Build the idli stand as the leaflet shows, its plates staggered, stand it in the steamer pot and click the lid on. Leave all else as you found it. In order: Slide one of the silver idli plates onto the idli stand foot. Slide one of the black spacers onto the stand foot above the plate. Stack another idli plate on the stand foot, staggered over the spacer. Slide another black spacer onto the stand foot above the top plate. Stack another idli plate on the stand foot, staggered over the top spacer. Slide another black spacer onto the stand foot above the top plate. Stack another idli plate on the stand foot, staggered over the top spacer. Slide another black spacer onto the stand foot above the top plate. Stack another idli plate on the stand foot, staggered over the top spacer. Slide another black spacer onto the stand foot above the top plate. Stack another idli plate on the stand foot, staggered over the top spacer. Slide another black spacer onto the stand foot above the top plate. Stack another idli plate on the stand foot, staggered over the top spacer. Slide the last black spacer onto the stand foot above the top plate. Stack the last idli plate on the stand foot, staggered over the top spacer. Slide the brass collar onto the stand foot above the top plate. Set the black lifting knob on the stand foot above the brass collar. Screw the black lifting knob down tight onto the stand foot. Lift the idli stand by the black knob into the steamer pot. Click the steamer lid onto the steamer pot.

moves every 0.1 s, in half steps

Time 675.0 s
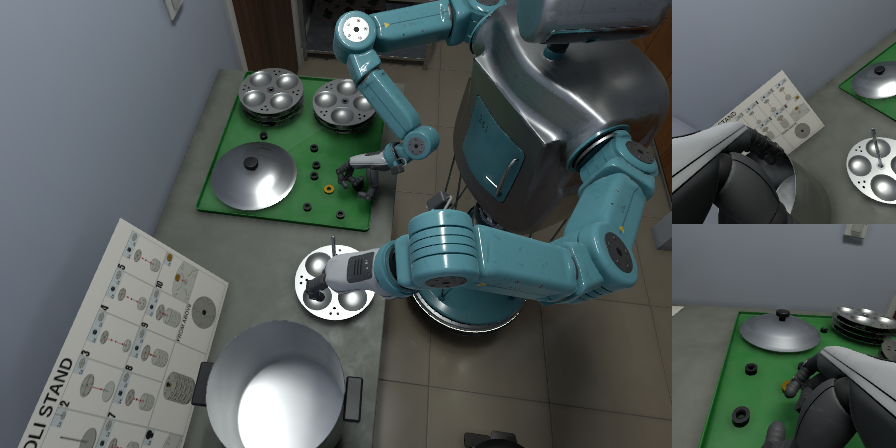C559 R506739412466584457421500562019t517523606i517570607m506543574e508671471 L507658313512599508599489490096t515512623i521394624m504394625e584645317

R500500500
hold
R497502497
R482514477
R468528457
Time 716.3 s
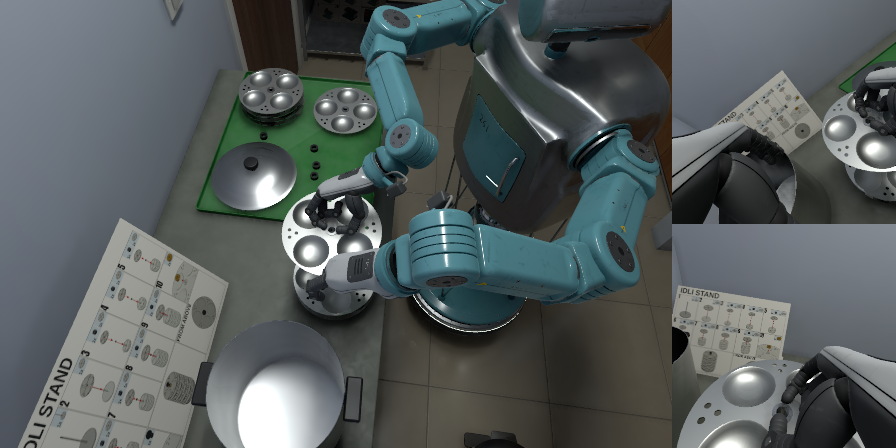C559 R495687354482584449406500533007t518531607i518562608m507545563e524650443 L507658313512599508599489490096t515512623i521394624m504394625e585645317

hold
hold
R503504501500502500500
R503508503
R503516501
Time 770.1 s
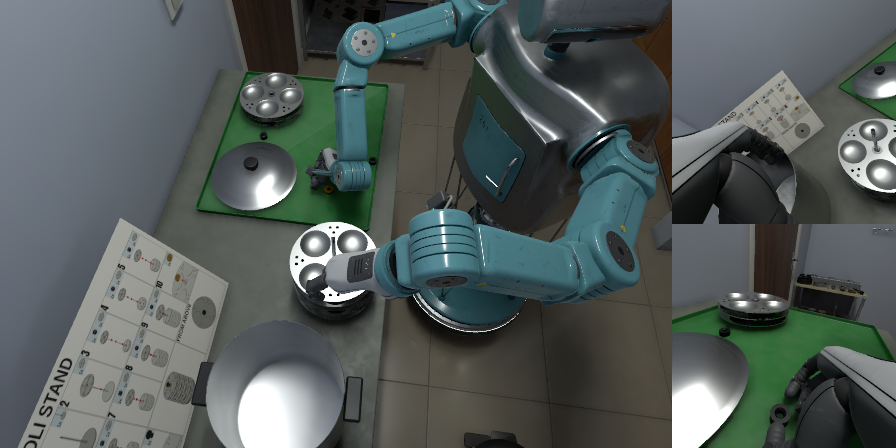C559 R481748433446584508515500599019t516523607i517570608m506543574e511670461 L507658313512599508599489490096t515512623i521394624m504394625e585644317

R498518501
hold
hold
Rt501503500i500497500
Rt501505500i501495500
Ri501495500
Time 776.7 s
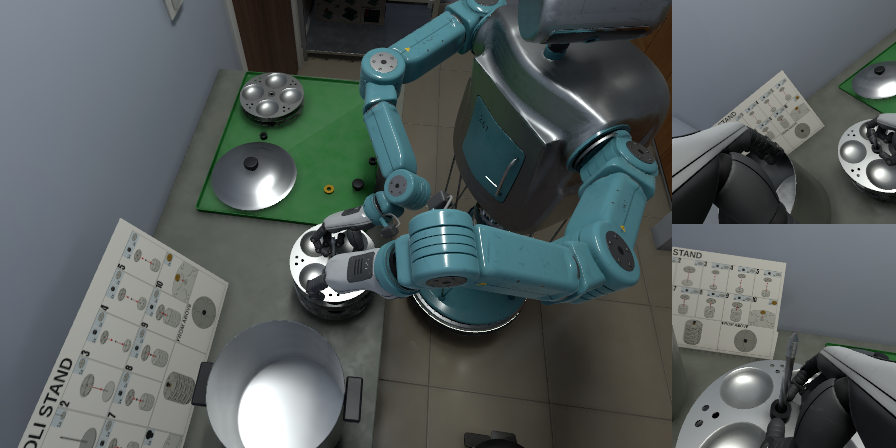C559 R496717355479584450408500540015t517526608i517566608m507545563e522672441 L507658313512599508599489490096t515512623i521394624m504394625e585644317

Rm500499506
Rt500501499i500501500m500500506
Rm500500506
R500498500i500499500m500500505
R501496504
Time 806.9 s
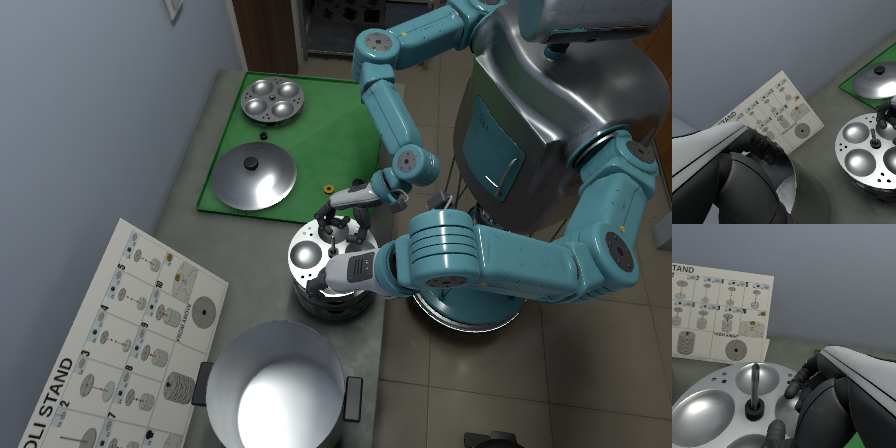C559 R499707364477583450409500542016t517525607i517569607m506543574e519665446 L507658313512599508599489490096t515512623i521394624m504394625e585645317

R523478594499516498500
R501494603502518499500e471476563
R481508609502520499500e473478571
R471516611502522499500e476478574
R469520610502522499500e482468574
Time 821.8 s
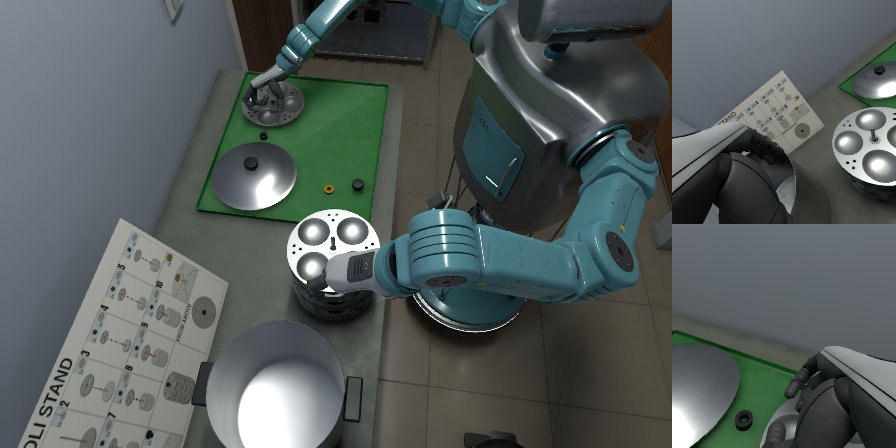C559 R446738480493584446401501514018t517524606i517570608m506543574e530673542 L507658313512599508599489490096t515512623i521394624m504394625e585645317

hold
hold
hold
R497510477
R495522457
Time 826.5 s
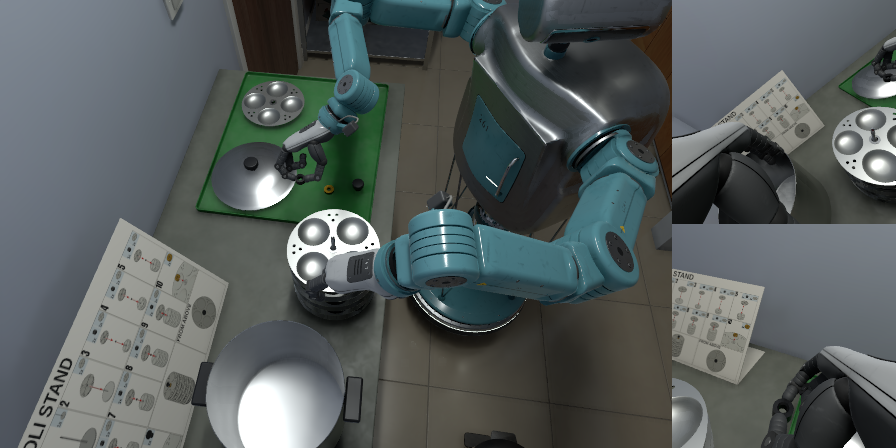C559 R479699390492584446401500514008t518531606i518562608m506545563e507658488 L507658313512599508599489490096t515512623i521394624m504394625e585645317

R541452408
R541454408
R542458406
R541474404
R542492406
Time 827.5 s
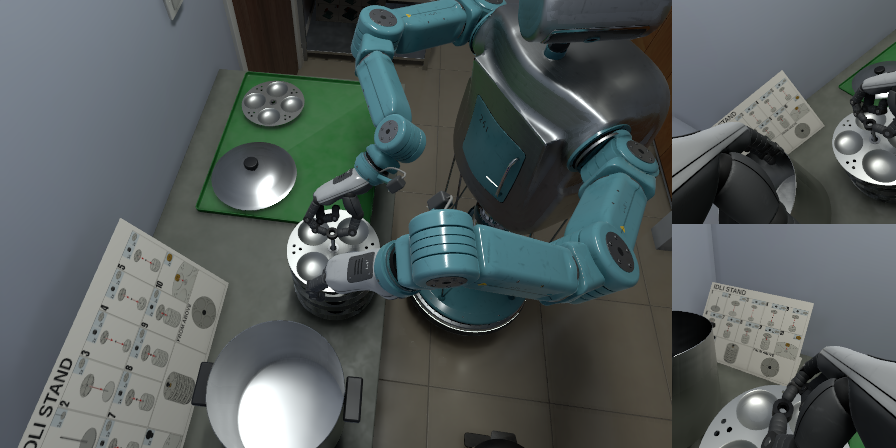C559 R496690354492584446401500514008t518531606i518562608m506545563e519653449 L507658313512599508599489490096t515512623i521394624m504394625e585645317

hold
hold
R501504502
R500508504
R499516503
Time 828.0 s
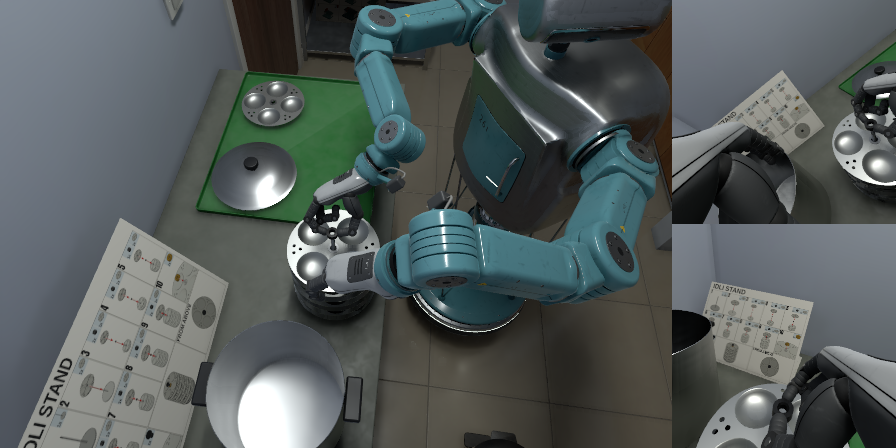C559 R496691354492584446401500514008t518531606i518562608m506545563e519653450 L507658313512599508599489490096t515512623i521394624m504394625e585645317

R500520500
R500524500
R500524500
R500530500e496524500
R500536500e494536500
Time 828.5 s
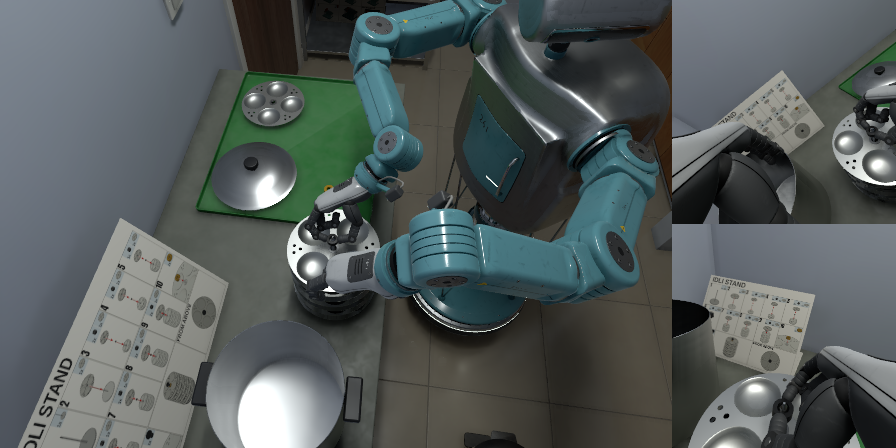C559 R496699354492584446401500514008t518531606i518562608m506545563e518657449 L507658313512599508599489490096t515512623i521394624m504394625e585645317

R500538500e495536498
R500534500e497524499
R500520500
hold
hold
hold
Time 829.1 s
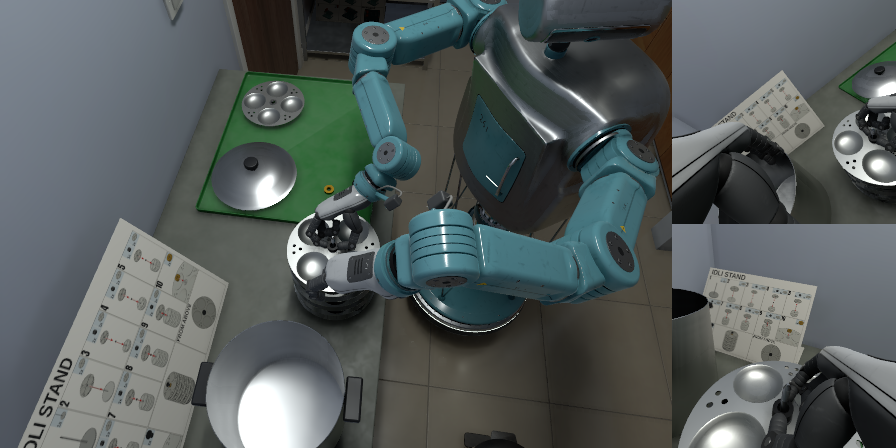C559 R496704354492584446401500514008t518531606i518562608m506545563e517663449 L507658313512599508599489490096t515512623i521394624m504394625e585645317

Rt500502499i501496499
Rt501500500i500499500
Rt500499500i500501500
Rt500498500i500502499
Rt499497501i499503500
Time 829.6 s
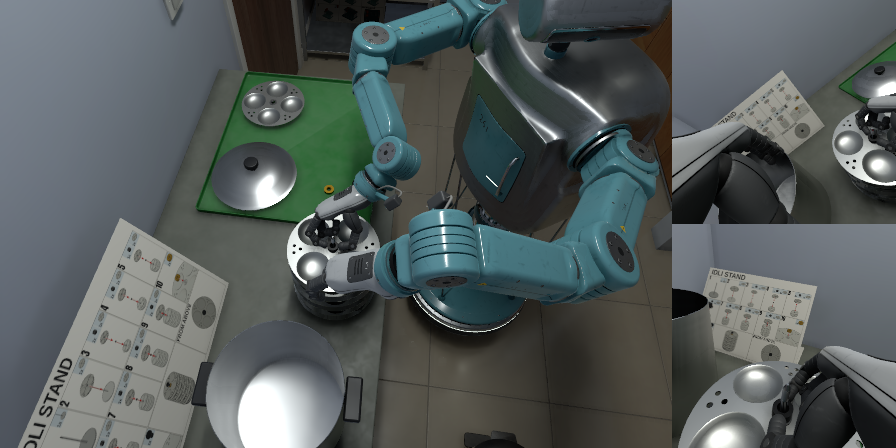C559 R496704354492584446401500514010t518529607i518564608m506545563e517663449 L507658313512599508599489490096t515512623i521394624m504394625e585645317

Rt499496501i499503500
Rt499496500i499504500m500499504
Rm500499507
Rt500499499m500498507
Rm500500506
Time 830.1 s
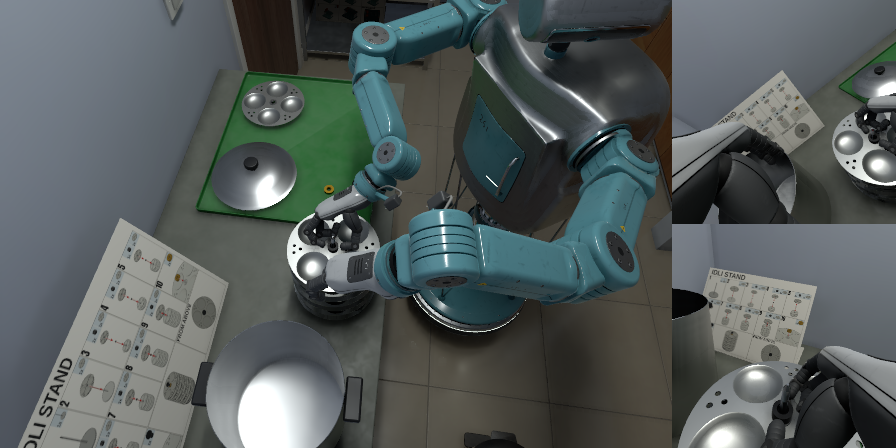C559 R496704354492584446401500514016t517525607i517568608m506543570e517663449 L507658313512599508599489490096t515512623i521394624m504394625e585645317

Rm500500504
R500498500m500501503
R503492514
R506484536500502500500
R508476562500506500500m500500501
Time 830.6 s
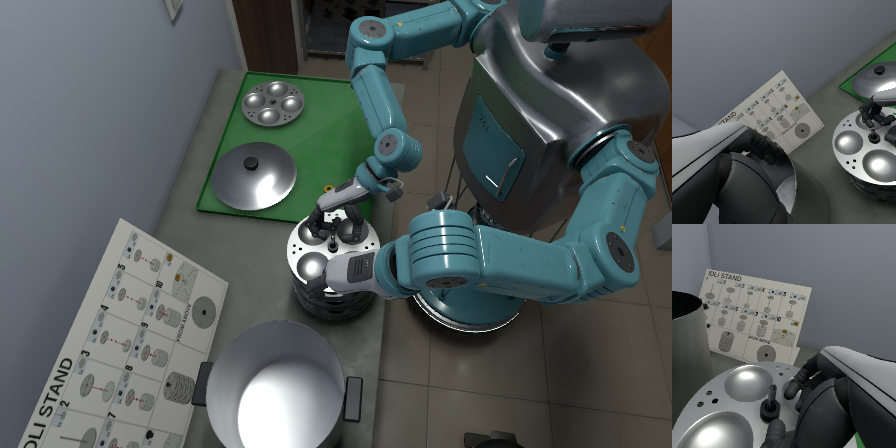C559 R496702359491584446401500515016t517525606i517568608m506544574e515661452 L507658313512599508599489490096t515512623i521394624m504394625e585645317

R511472580500512500500
R506478590500518500500
R496494598501522497500
R485510601501524497500
R478520601502526499500
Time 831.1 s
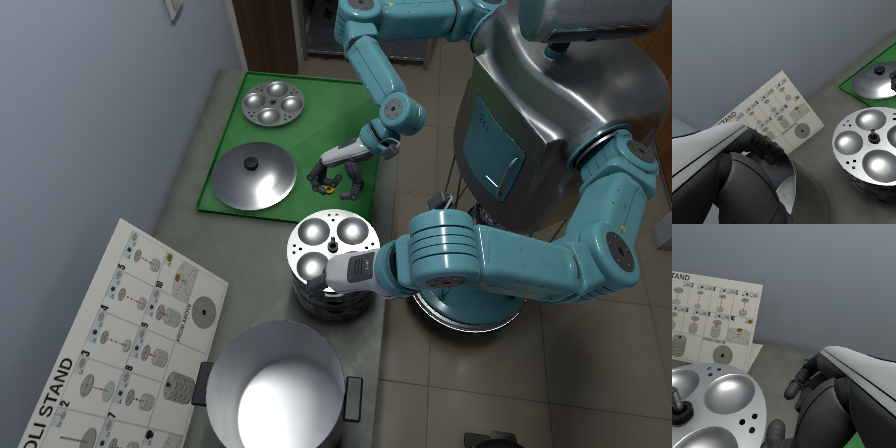C559 R495700384482584448405500533016t517525606i517568608m506544574e510658469 L507658313512599508599489490096t515512623i521394624m504394625e585645317

R476526600502526499500
R473528599500524500500
R473528599500524500500
R473526599502524499500
R473526599502524499500
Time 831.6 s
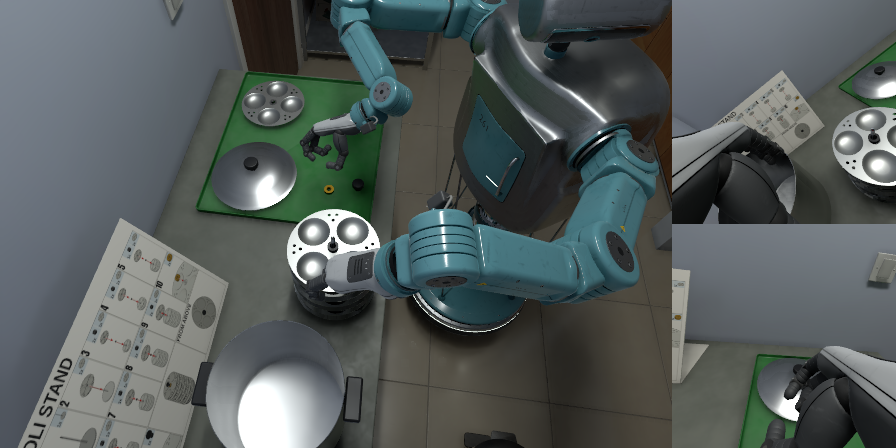C559 R487707411471584453415500553016t517525606i517568608m506544574e507661488 L507658313512599508599489490096t515512623i521394624m504394625e585645317

R473526599502524499500
R473526599500524500500
R473526599500524500500
R475528598502524499500
R474526597502524499500
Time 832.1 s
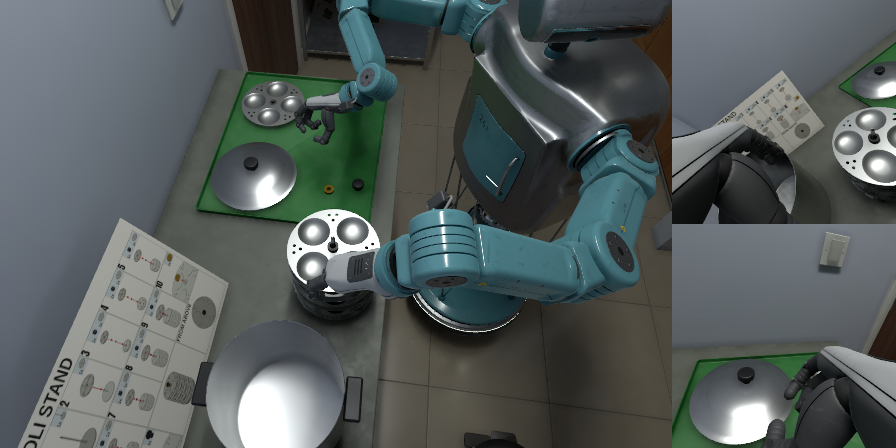C559 R480714438462584461429500570016t517525606i517568608m506544574e509666508 L507658313512599508599489490096t515512623i521394624m504394625e585645317

R472526597500524500500
R473526599500524500500
R473526599500526500500
R472526597500524500500
R474526597502524499500
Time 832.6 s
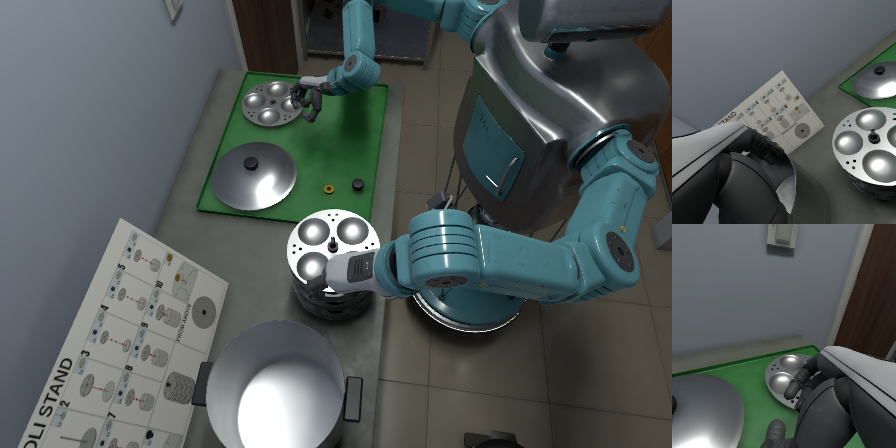C559 R472721465455584470446501584016t517525606i517568608m506544574e517670526 L507658313512599508599489490096t515512623i521394624m504394625e585645317

R472526597502524499500e534502553
R472526597500524500500
R472524597501524502500
R474530597501524502500
R476538591500524500500
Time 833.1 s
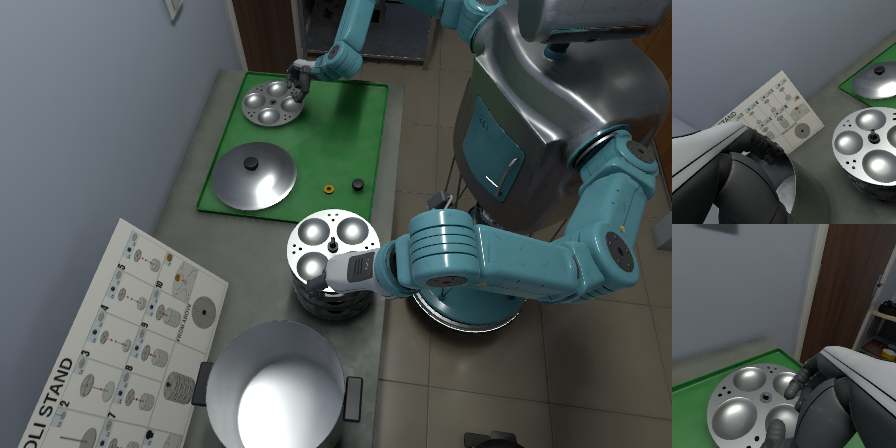C559 R465728491449584481466500594016t517525606i517568608m506544574e526672539 L507658313512599508599489490096t515512623i521394624m504394625e585645317

R479542577500522500500
R482540561500518500500
R489530541500512500500
hold
R499502503
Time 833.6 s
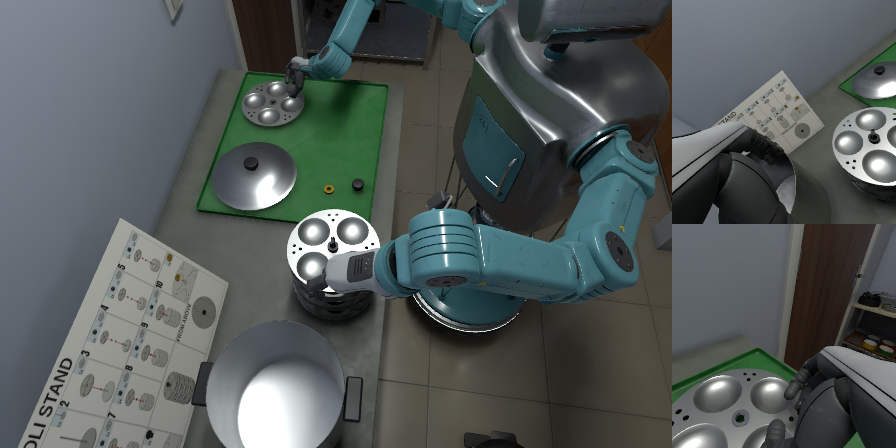C559 R461736503447584487476501597016t517525606i517568608m506544574e530674542 L507658313512599508599489490096t515512623i521394624m504394625e585645317

hold
hold
R474514493
R447528487
R439536483502500499500
R451536485e467508460
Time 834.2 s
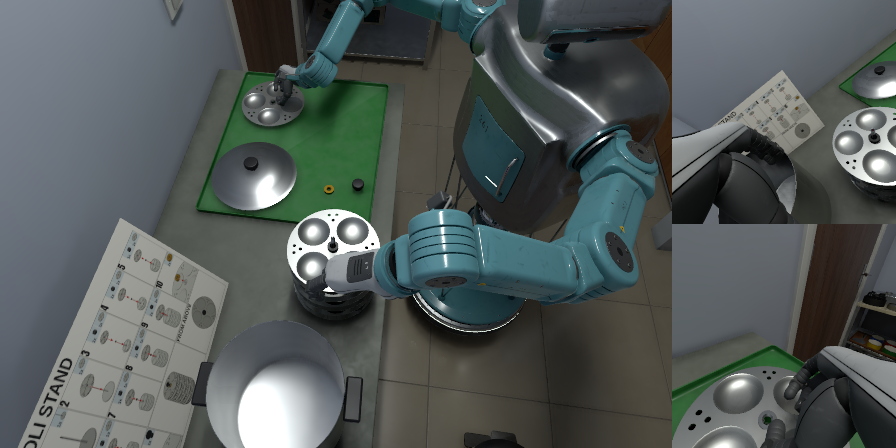C559 R451742500448584487477500597016t517525606i517568608m506544574e524676536 L507658313512599508599489490096t515512623i521394624m504394625e585645317

R473534491
R490530497
R498520501
hold
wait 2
R501502502t500505500i501495500
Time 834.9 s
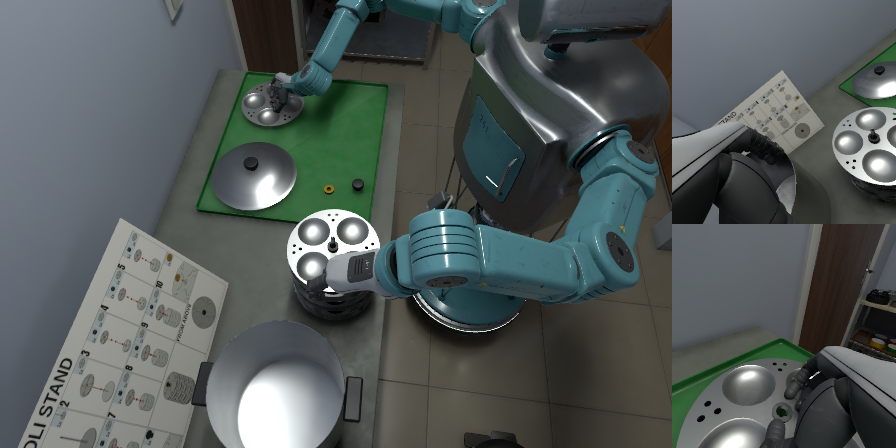C559 R449746499447584487476500597016t518525606i517568607m506544574e521678532 L507658313512599508599489490096t515512623i521394624m504394625e585645317

hold
R501500502
Ri500495500
Rt499502500
R500500500t499502500i500498500
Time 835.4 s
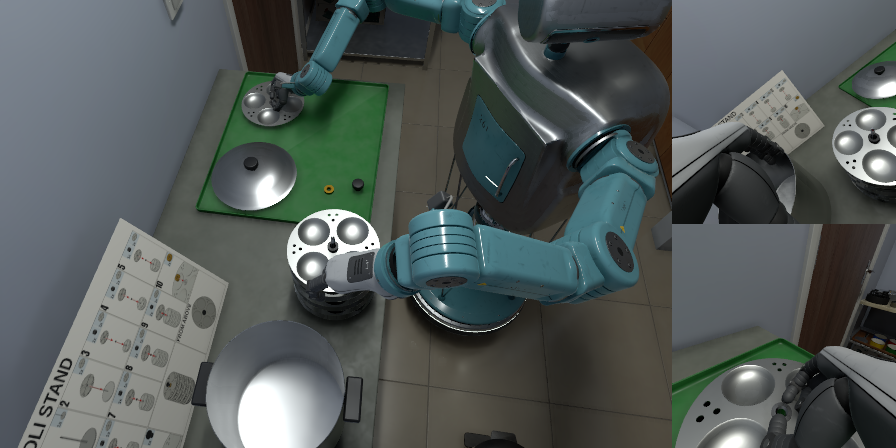C559 R449746500447584487477500597008t518530606i518562608m506544574e521678532 L507658313512599508599489490096t515512623i521394624m504394625e585645317

Rt499499500
Rt500501499i501497499m500500499
Rt500504498i501495497m500500497
Rt501505498i501494497
R500498500t500503498i500496498m500500497
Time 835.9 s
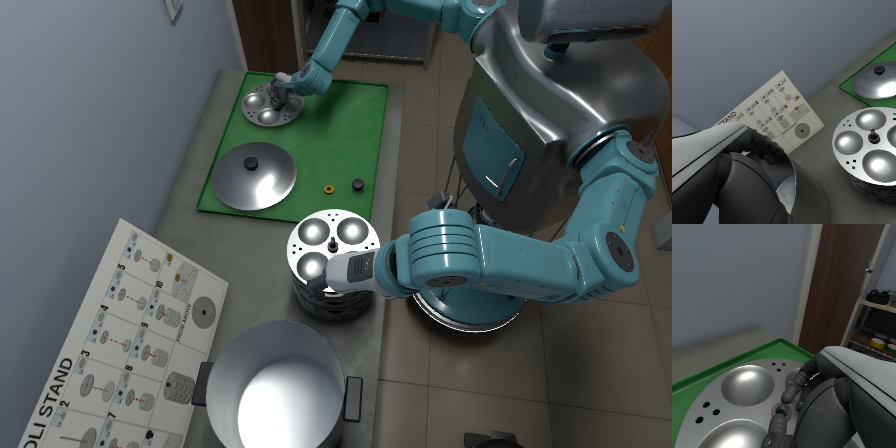C559 R449746500447584487476500597007t518530606i518562608m506544572e521678532 L507658313512599508599489490096t515512623i521394624m504394625e585645317

R500490500t500501499i500497499m500500497
R500478500m500500497
R500466500500496500500m500500497
R501458497500492500500m500500497
R504448488500486500500i501497498
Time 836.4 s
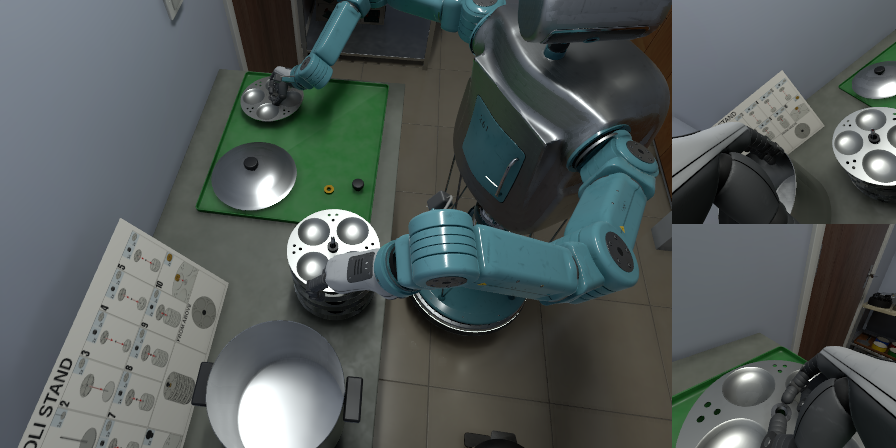C559 R449740499448584486474500597007t518530606i518562608m507544567e523675534 L507658313512599508599489490096t515512623i521394624m504394625e585645317

R510442470500478500500t500502499i501496498m500501497
R518446443500472500500t500503498i501495497
R526454419500470500500m500501498
R529458406500468500500t500504497i501494497m500500498
R528458405500468500500e484478481
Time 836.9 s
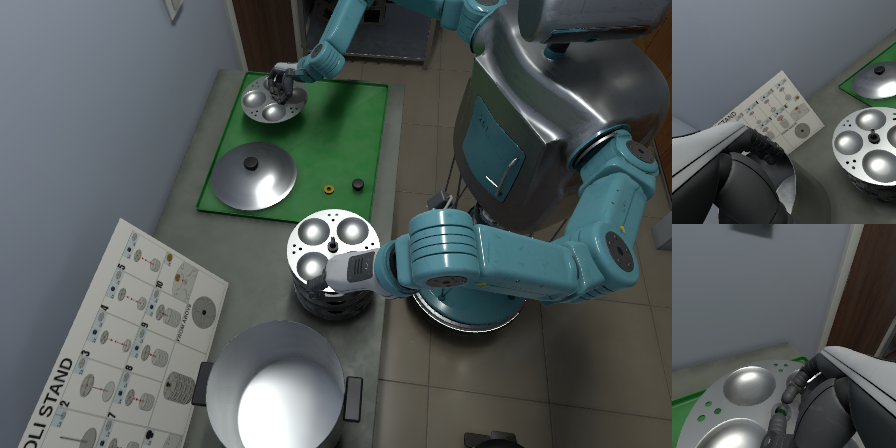C559 R454726483453584474451500587008t518531607i518562608m507545564e523672535 L507658313512599508599489490096t515512623i521394624m504394625e585645317

R529458406500468500500m500500499
R528458405498468501500
R529460406499468498500
R529458406500468500500
R528458405500468500500
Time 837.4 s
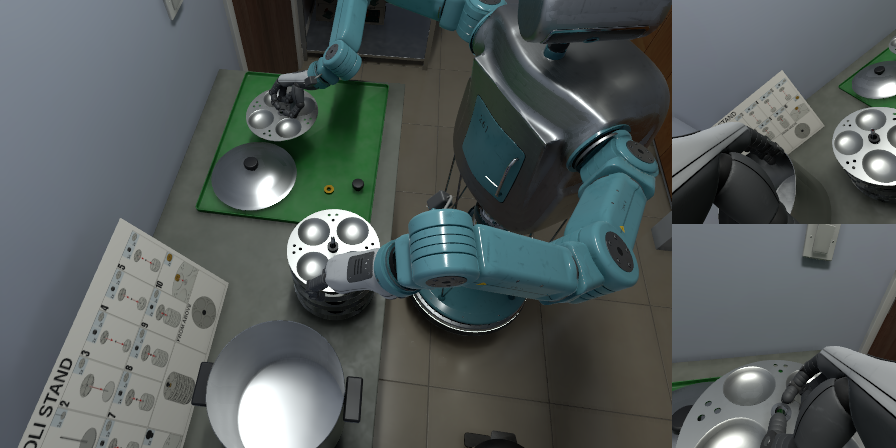C559 R463715457462584461428500569008t518531606i518562608m507545563e518667528 L507658313512599508599489490096t515512623i521394624m504394625e585645317

R528458405500468500500
R528456405497466499500
R529458406497466499500e482472455
R529458406500468500500
R528458405500468500500
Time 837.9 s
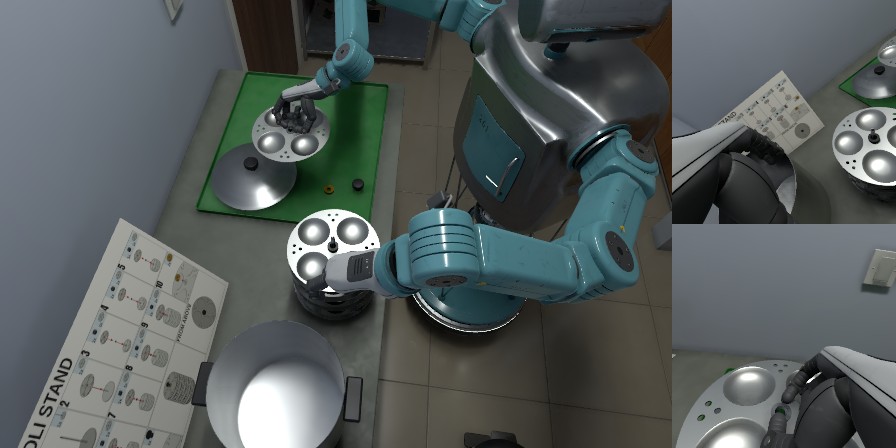C559 R471704431476584452410500545008t518531606i518562608m507545563e513660516 L507658313512599508599489490096t515512623i521394624m504394625e585645317

R527458405500468500500
R527458405500468500500
R528458405498468501500
R528456405498468501500
R528458405500468500500
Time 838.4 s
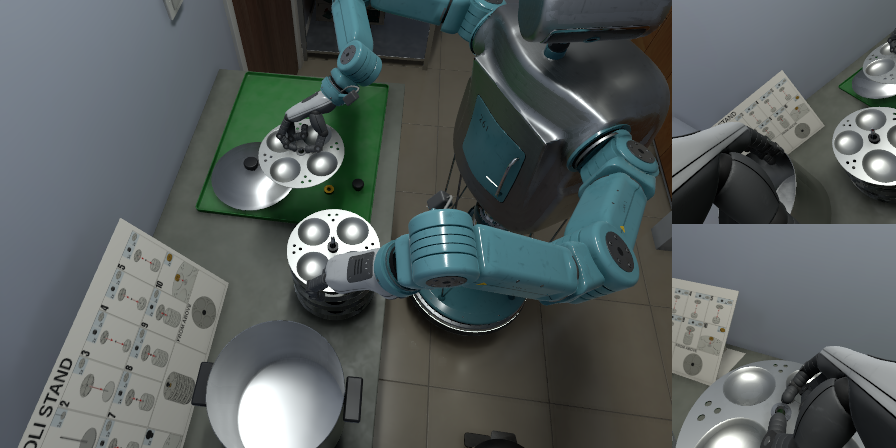C559 R479693405491584447401500516008t519531606i518562608m507545563e509655500 L507658313512599508599489490096t515512623i521394624m504394625e585645317

R528458405500468500500e497476439
R530464402498468501500e500478435
R529472400498468501500
R528484398500468500500
R530494397500468500500
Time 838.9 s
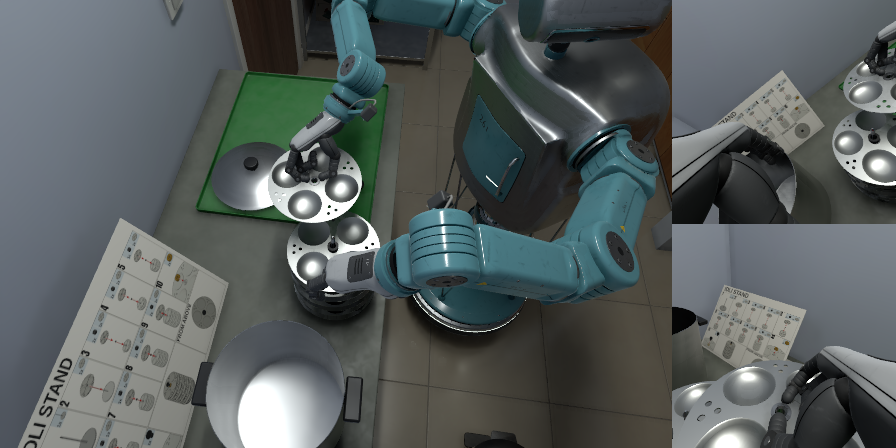C559 R488685379507584447401500487008t519531606i518562608m507545563e509651481 L507658313512599508599489490096t515512623i521394624m504394625e585645317

R530504397498468501500
R528510403498470501500
R525512417500474500500
R519510434500480500500
R509504464498488501500
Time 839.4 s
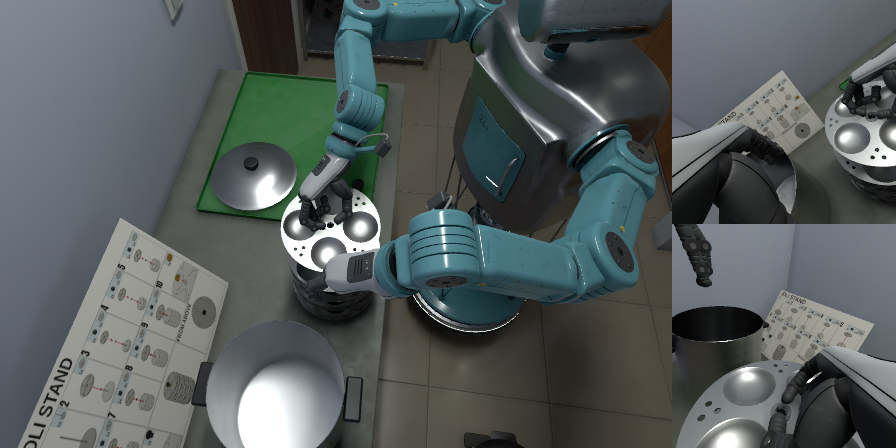C559 R496687355521584451408500462008t519531606i518562608m507545563e512655462 L507658313512599508599489490096t515512623i521394624m504394625e585645317

hold
R500500500
hold
R500502500
R499504503500498500500
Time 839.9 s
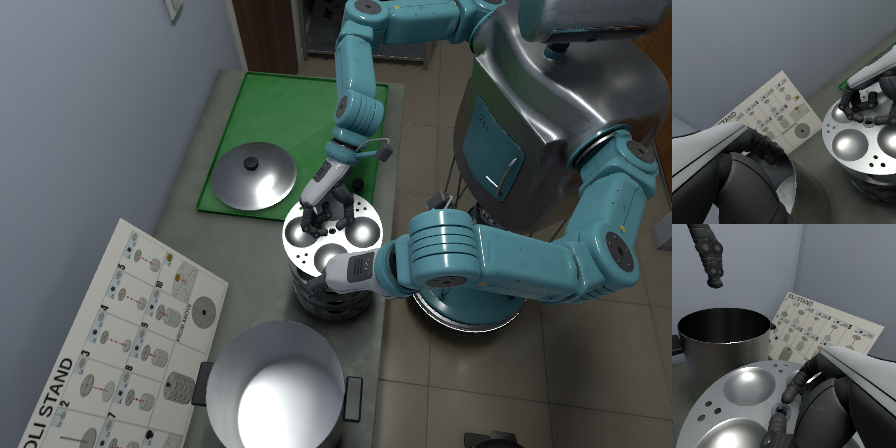C559 R496687354521584450408500460008t519531606i518562608m507545563e513655461 L507658313512599508599489490096t515512623i521394624m504394625e585645317

R498508505500496500500
R500514504499496498500
R501520502
R500524500
R500524500
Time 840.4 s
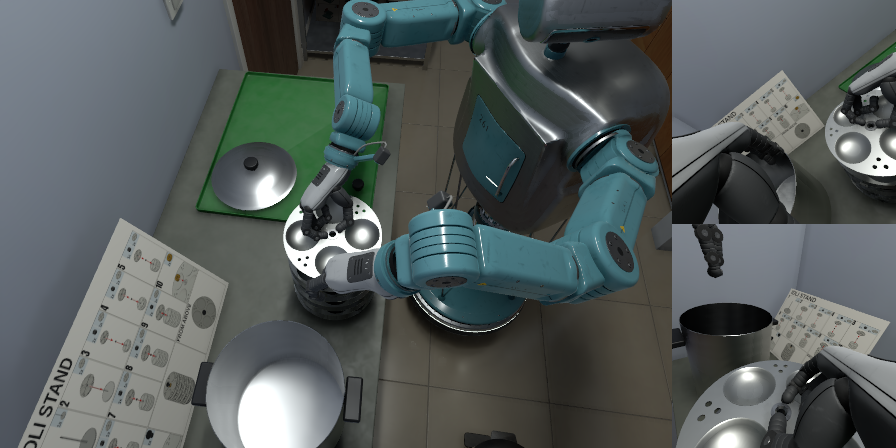C559 R496692354523584451409500458008t519531606i518562608m507545563e512658462 L507658313512599508599489490096t515512623i521394624m504394625e585645317

R501524502
R501524502
R500524500
R500522500
R500514500
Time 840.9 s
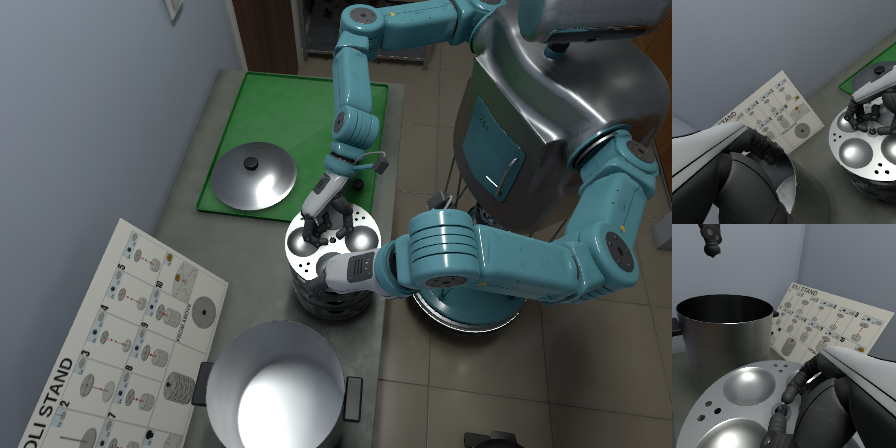C559 R496698354523584451409500458008t519531606i518562608m507545563e511661462 L507658313512599508599489490096t515512623i521394624m504394625e585645317

hold
hold
hold
Rt499502499i500497498
Rt500501500i500499500
Rt500499500i500501500
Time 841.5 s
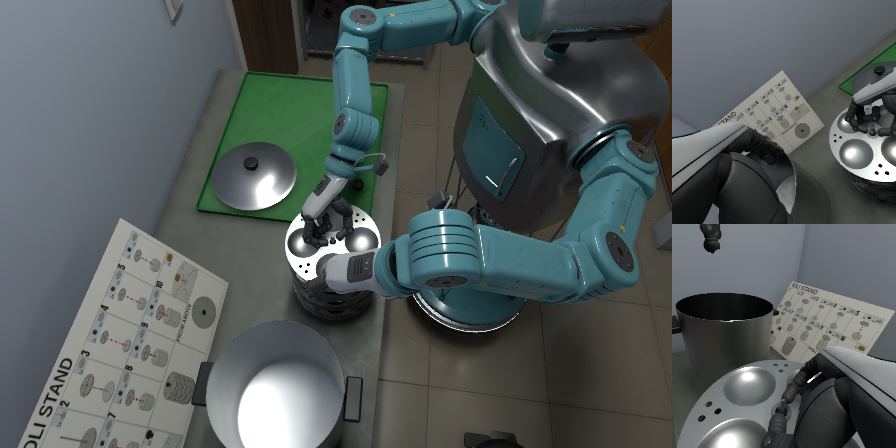C559 R496699354523584451409500458008t518531607i518562608m507545563e511662462 L507658313512599508599489490096t515512623i521394624m504394625e585645317

Rt500498500i500502500
Rt500497500i500503500
Rt499494501i499507500m500499504
Rt499492500i499509500m500500506
Rt499494500m500500506
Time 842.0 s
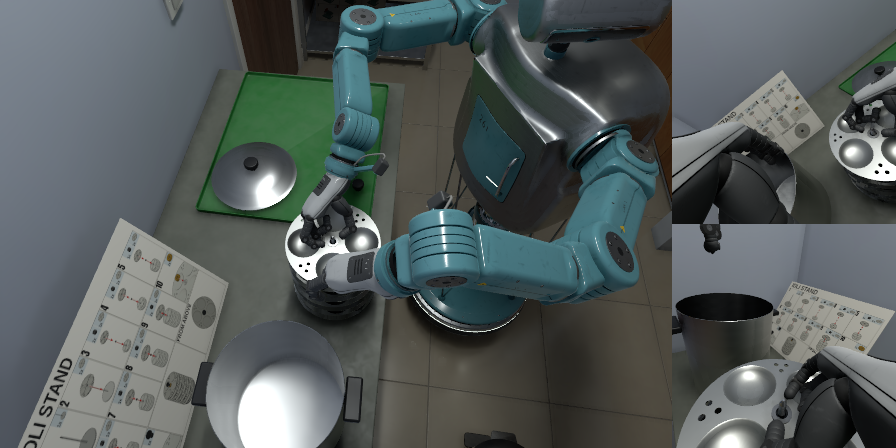C559 R496698354523584451409500458019t517523607i517570608m507544567e511662462 L507658313512599508599489490096t515512623i521394624m504394625e585645317

Rt499497499m500500506
Rm500499505
Rm500499504
R500498500
R494492513
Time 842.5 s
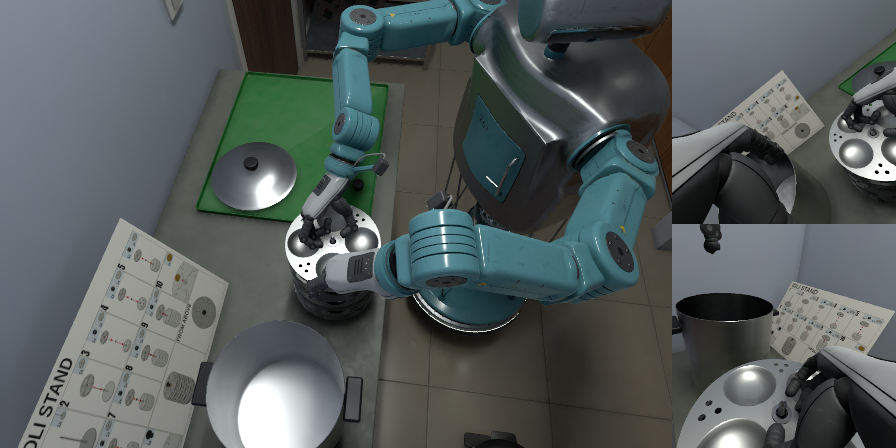C559 R496698355523584451409500458021t517521606i517573608m507543574e511662462 L507658313512599508599489490096t515512623i521394624m504394625e585645317

R483482537
R471476563
R466472581
R470488592500502500500
R481516598
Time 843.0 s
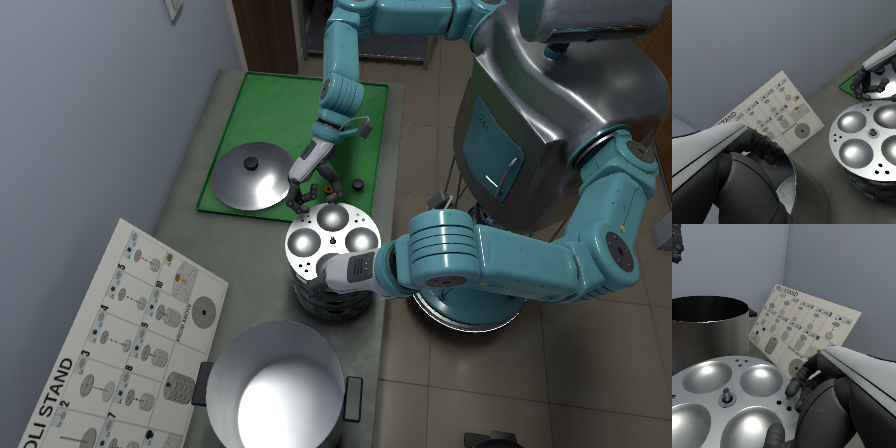C559 R489694374522584450409500459021t517521606i517573608m507543574e508660479 L507658313512599508599489490096t515512623i521394624m504394625e585645317

R491540601502502499500
R495552601
R498556598500502500500e509526598
R500558597e516524595
R500558597502502499500
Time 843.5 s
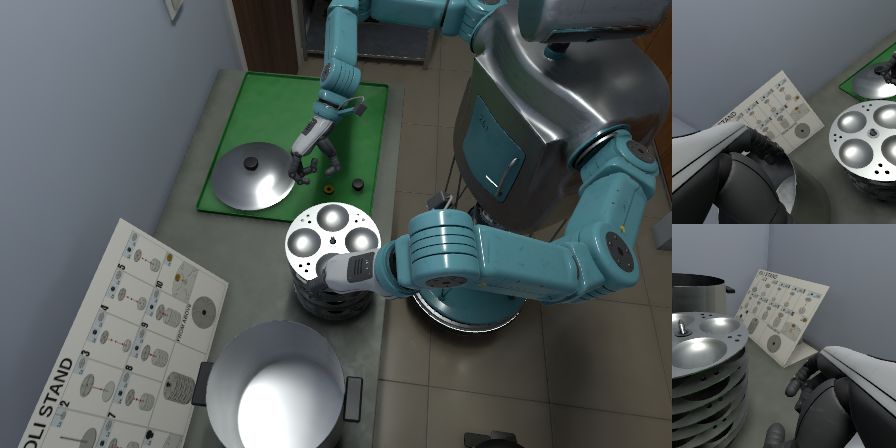C559 R488708400521584450408500461021t517521606i517573608m507543574e509666505 L507658313512599508599489490096t515512623i521394624m504394625e585645317

R501558599
R500560597
R499564593500502500500
R499572584
R499582574499502498500
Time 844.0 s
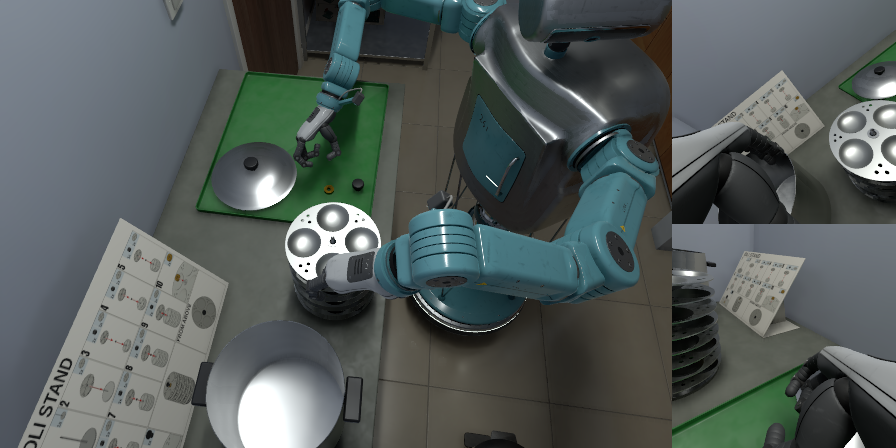C559 R488725425520584449407500462021t517521606i517573608m507543574e518674527 L507658313512599508599489490096t515512623i521394624m504394625e585645317

R500582558
R498572544502502499500
R499550529
R501522513
hold
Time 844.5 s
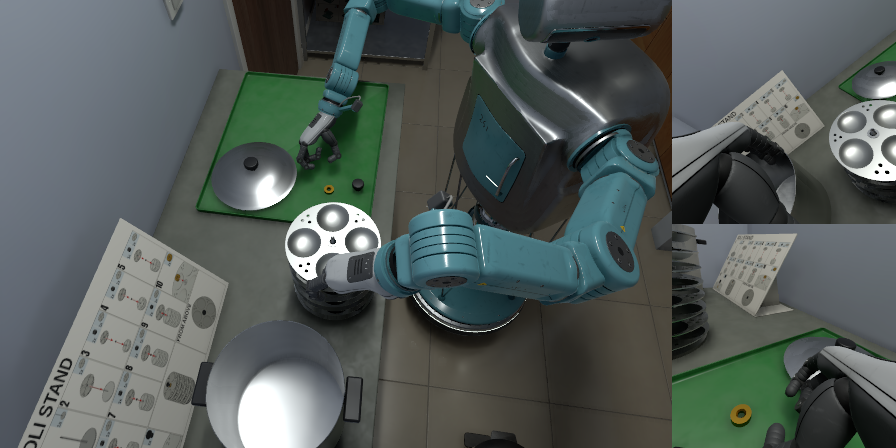C559 R488739433520584450407500463021t517521606i517573608m507543574e523680534 L507658313512599508599489490096t515512623i521394624m504394625e585645317

hold
hold
R509514473e485508480
R518528448e475524460
R519536441e475534454
R517536450498502501500e482536460
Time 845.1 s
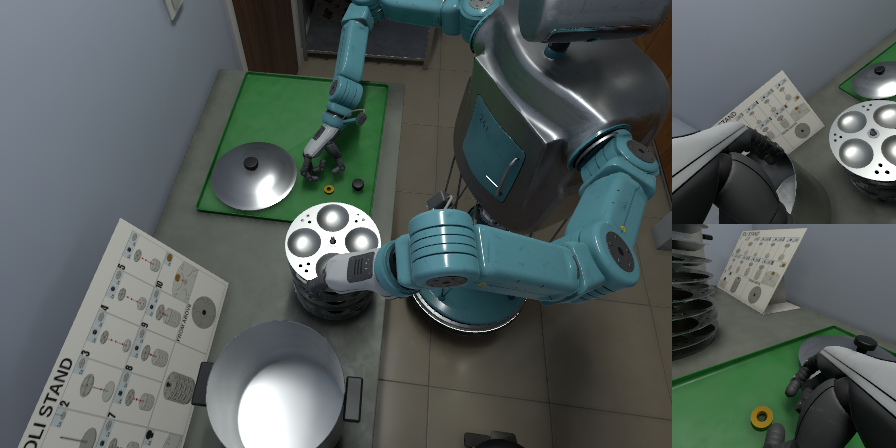C559 R490743425521584450407501463021t517521606i517573608m507543574e519684527 L507658313512599508599489490096t515512623i521394624m504394625e585645317

R510536472
R504530490
R500518500
hold
hold
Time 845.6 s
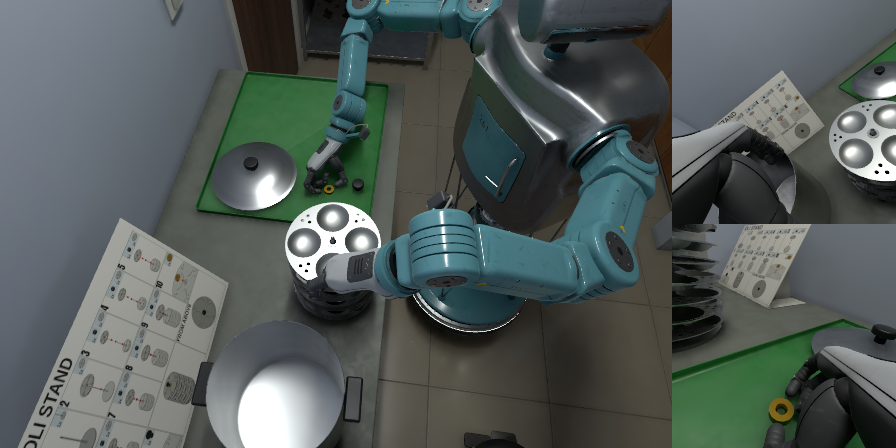C559 R492750421520584449407500464021t517521606i517573608m507543574e518689524 L507658313512599508599489490096t515512623i521394624m504394625e585645317

Rt500503500i500497499
Rt500505500i500495499
Ri501495500
Rt501503500i501495500
Ri501495500
Rt500501500i500495500
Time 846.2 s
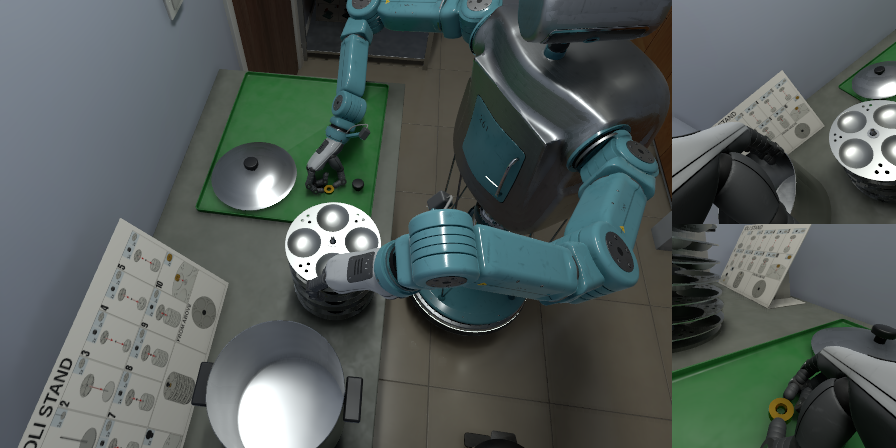C559 R492750421520584449407500464013t517527606i518565607m507543574e518689524 L507658313512599508599489490096t515512623i521394624m504394625e585645317

Rt500502500i500495500
Rt500499500i499500500
Rt500501499i500499499
Rt500504498i501496498m500500497
Rt500506498i501494497
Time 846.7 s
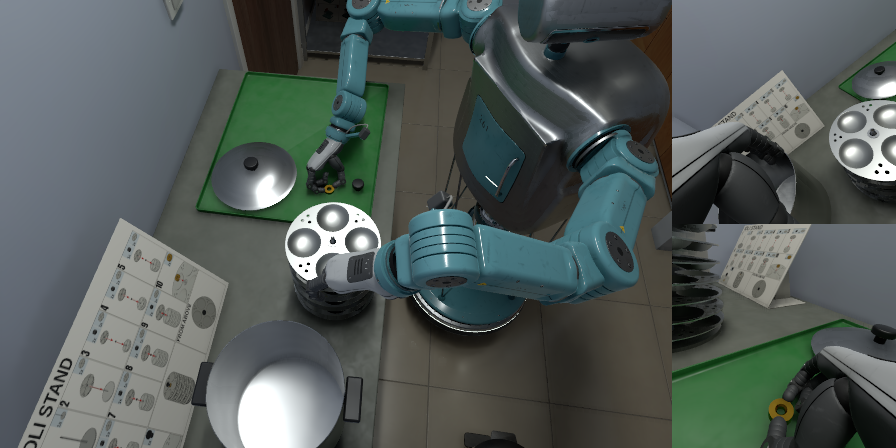C559 R492750421520584449407500464010t517528606i518563607m507543572e518689524 L507658313512599508599489490096t515512623i521394624m504394625e585645317

Rm500500497
R500496500t500506498i501493497m500500497
R501474497m500500497
R500446494m500500497
R501424480m500500497
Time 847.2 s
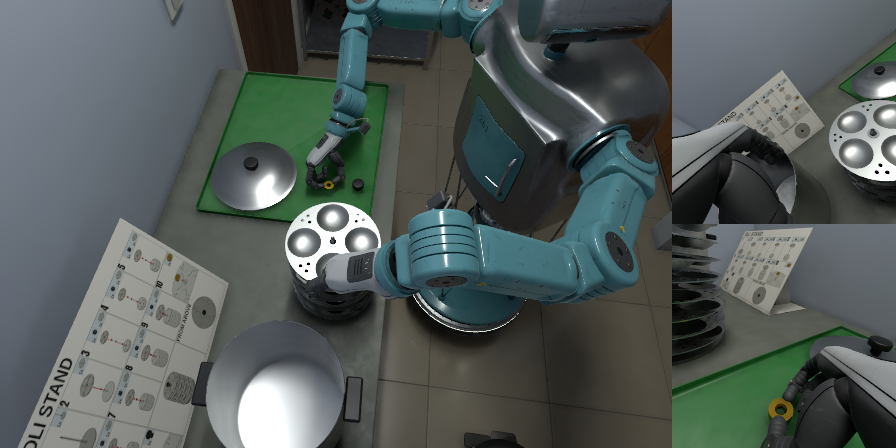C559 R492742420520584449407500464010t517529607i518563608m507543568e518686524 L507658313512599508599489490096t515512623i521394624m504394625e585645317

R502416467
R503412454m500500497
R504408445
R503408443e474452450
R501408444m500501498
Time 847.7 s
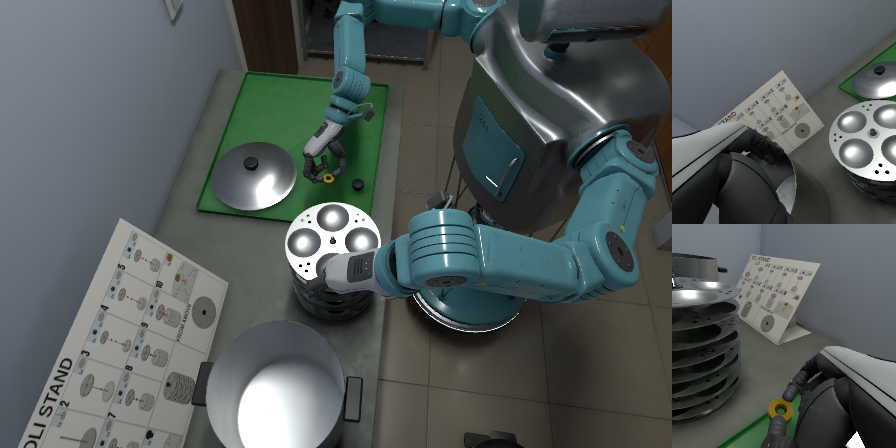C559 R492718407520584449407500464010t517529607i518563608m507543564e512676515 L507658313512599508599489490096t515512623i521394624m504394625e585645317

R502408445
R504408445
R503408443
R503412438
R503424428
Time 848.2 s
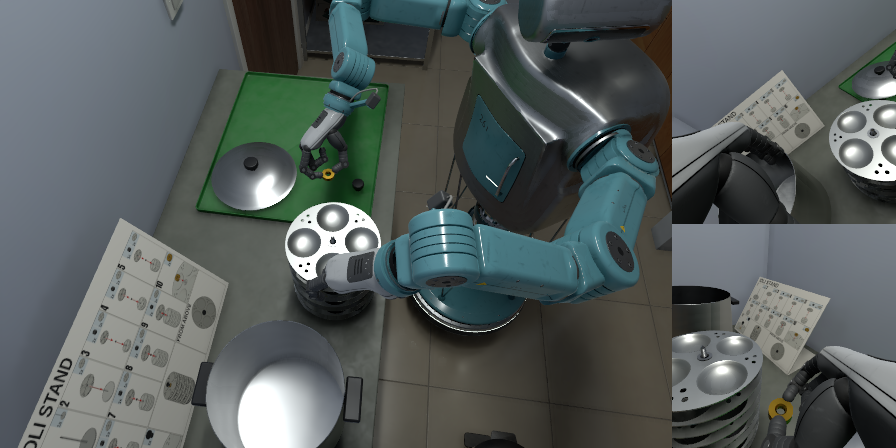C559 R493694391520584449407500464010t517529607i518564608m507544563e508663500 L507658313512599508599489490096t515512623i521394624m504394625e585645317

R505438416e496456415
R505462405
R505484399
R507504398
R505514401
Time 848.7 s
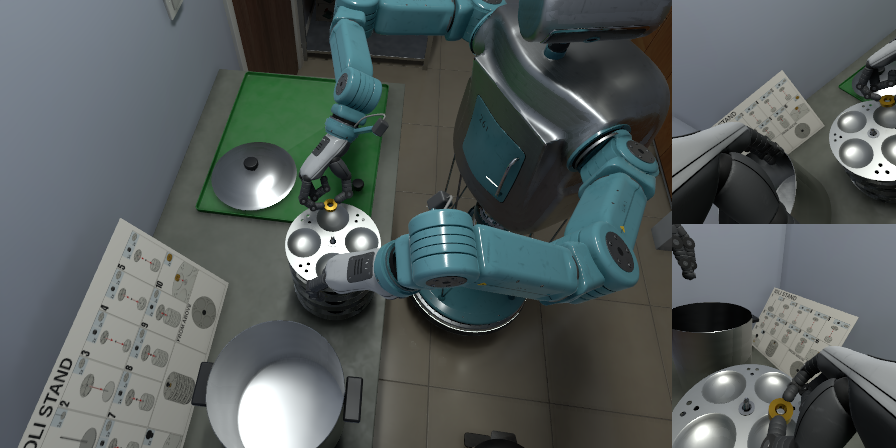C559 R495688366520584449407501463010t517529607i518564608m507544563e509657475 L507658313512599508599489490096t515512623i521394624m504394625e585645317

R504518414
R504516434
R500508463
R499502487
hold
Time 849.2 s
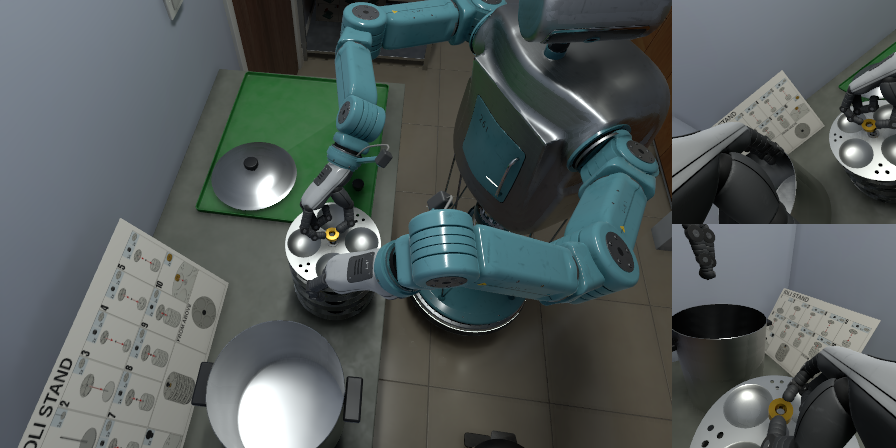C559 R496690354520584449407500464010t517529607i518564608m507544563e512658460 L507658313512599508599489490096t515512623i521394624m504394625e585645317

hold
hold
hold
R500506504
R499510507
R498520505
